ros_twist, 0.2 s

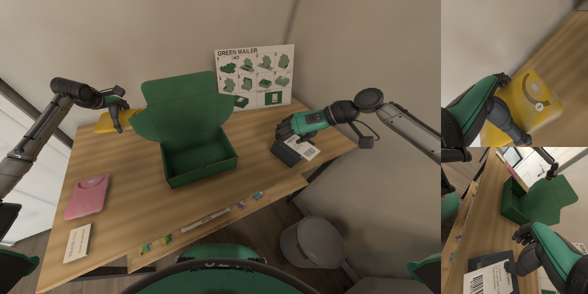R 476 -243 123, 25 5 -97, 1 100 6, 53, tips 15 13 124, 21 81 126, 4 81 126, -12 82 121, -27 84 110. L 593 408 116, 1 0 -100, -98 -20 -1, 96, tips 16 22 117, 20 -118 115, 4 -118 120, -12 -117 115, -28 -111 98. Base. Head 1 45. Camera 123 1 518, 63 1 -78, 1 -100 0

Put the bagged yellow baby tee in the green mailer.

right_twist: {linear: {x: 0.000, y: 0.000, z: 0.000}, angular: {x: 0.00, y: 0.00, z: 0.00}}
right_gripper: {position: 0.053}
right_thumb: {thumb_x: 0.000, thumb_y: 0.000, thumb_z: 0.000}
right_index: {index_x: 0.000, index_y: 0.000, index_z: 0.000}
right_middle: {middle_x: 0.000, middle_y: 0.000, middle_z: 0.000}
right_ring: {ring_x: 0.000, ring_y: 0.000, ring_z: 0.000}
right_little: {little_x: 0.000, little_y: 0.000, little_z: 0.000}
left_twist: {linear: {x: -0.040, y: -0.161, z: 0.054}, angular: {x: 0.02, y: 0.00, z: -0.30}}
left_gripper: {position: 0.096}
left_thumb: {thumb_x: 0.000, thumb_y: 0.000, thumb_z: 0.000}
left_index: {index_x: 0.000, index_y: 0.000, index_z: 0.000}
left_middle: {middle_x: 0.000, middle_y: 0.000, middle_z: 0.000}
left_ring: {ring_x: 0.000, ring_y: 0.000, ring_z: 0.000}
left_little: {little_x: 0.000, little_y: 0.000, little_z: 0.000}
cmd_vel: {linear: {x: 0.000, y: 0.000}, angular: {z: 0.00}}
head: {pan: 0.00, tilt: 0.00}
